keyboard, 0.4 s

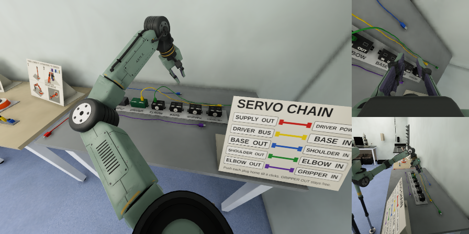R 19 287 601, 34 88 34, 80 -46 37, 30. Base. Camera 501, 0 70 72, 100 0 0

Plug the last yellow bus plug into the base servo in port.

> d41 f5 w8 k8 q4 l6
